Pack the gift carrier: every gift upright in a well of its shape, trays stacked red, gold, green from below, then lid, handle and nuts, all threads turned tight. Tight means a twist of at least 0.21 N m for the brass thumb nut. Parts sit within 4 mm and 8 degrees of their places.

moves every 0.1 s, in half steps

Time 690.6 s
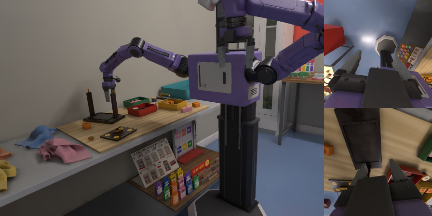C516 R401593647500600500535500594066e461507596 L559528461500600500431500572094e637501453

hold
hold
B504500500
B517500500
B532500500
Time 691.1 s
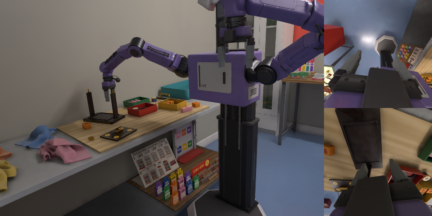C516 R400592646499600499535501594066e459507595 L558527461500600500431500573094e636501452

B543500500
B542500500
B532500500
hold
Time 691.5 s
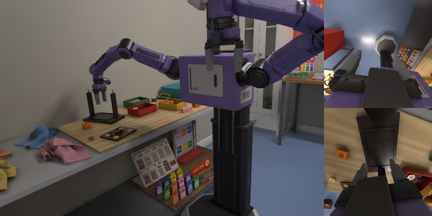C516 R387593633501600500535500594066e448507584 L544528447501600501431500572094e624501441

hold
hold
hold
hold
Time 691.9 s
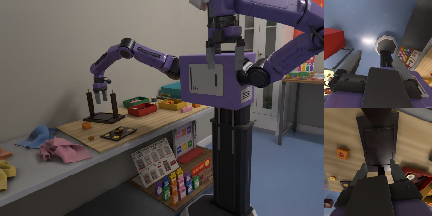C516 R389592635500600499535501594066e447507584 L546527449500600499431500573094e624501440

hold
hold
hold
hold
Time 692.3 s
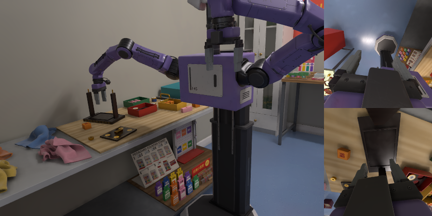C516 R388593634500600500535500594066e447507583 L545528448500600500431500573094e624501440

hold
hold
hold
hold
